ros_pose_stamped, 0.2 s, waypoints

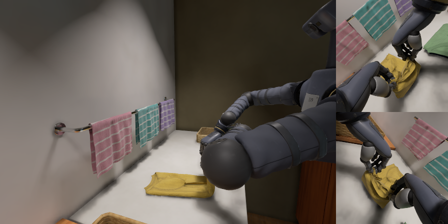R 458 -72 114, 0 10 -99, 77 64 7, 0, tips 16 47 121, 20 61 126, 3 55 124, -12 52 122, -28 54 110. L 430 28 115, 6 -9 -99, -98 17 -7, 0, tips 17 -44 122, 19 -61 126, 4 -56 125, -12 -52 122, -28 -54 109. Base. Camera 313 712 492, 41 -89 -18, -91 -41 -3
right_pose: {position: {x: 0.4576, y: -0.0718, z: 0.1141}, orientation: {x: -0.423, y: -0.905, z: -0.046, w: 0.021}}
right_gripper: {position: 0.0000}
right_thumb: {thumb_x: 0.0157, thumb_y: 0.0471, thumb_z: 0.1209}
right_index: {index_x: 0.0200, index_y: 0.0607, index_z: 0.1264}
right_middle: {middle_x: 0.0033, middle_y: 0.0547, middle_z: 0.1243}
right_ring: {ring_x: -0.0125, ring_y: 0.0516, ring_z: 0.1215}
right_little: {little_x: -0.0276, little_y: 0.0536, little_z: 0.1096}
left_pose: {position: {x: 0.4295, y: 0.0283, z: 0.1150}, orientation: {x: 0.641, y: -0.765, z: 0.053, w: 0.007}}
left_gripper: {position: 0.0000}
left_thumb: {thumb_x: 0.0167, thumb_y: -0.0443, thumb_z: 0.1218}
left_index: {index_x: 0.0192, index_y: -0.0608, index_z: 0.1262}
left_middle: {middle_x: 0.0039, middle_y: -0.0558, middle_z: 0.1245}
left_ring: {ring_x: -0.0124, ring_y: -0.0516, ring_z: 0.1215}
left_little: {little_x: -0.0277, little_y: -0.0538, little_z: 0.1091}
base: {forward: 0.0000, left: 0.0000, turn_left: 0.000}

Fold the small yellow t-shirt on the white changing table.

right_pose: {position: {x: 0.5073, y: -0.0602, z: 0.1641}, orientation: {x: -0.422, y: -0.905, z: -0.046, w: 0.020}}
right_thumb: {thumb_x: 0.0188, thumb_y: 0.0669, thumb_z: 0.1107}
right_index: {index_x: 0.0198, index_y: 0.0406, index_z: 0.1186}
right_middle: {middle_x: 0.0043, middle_y: 0.0482, middle_z: 0.1214}
right_little: {little_x: -0.0279, little_y: 0.0549, little_z: 0.1095}
left_pose: {position: {x: 0.4792, y: 0.0399, z: 0.1650}, orientation: {x: 0.641, y: -0.765, z: 0.053, w: 0.007}}
left_thumb: {thumb_x: 0.0189, thumb_y: -0.0659, thumb_z: 0.1109}
left_index: {index_x: 0.0202, index_y: -0.0398, index_z: 0.1182}
left_middle: {middle_x: 0.0044, middle_y: -0.0494, middle_z: 0.1214}
left_ring: {ring_x: -0.0124, ring_y: -0.0530, ring_z: 0.1215}
left_little: {little_x: -0.0277, little_y: -0.0527, little_z: 0.1091}
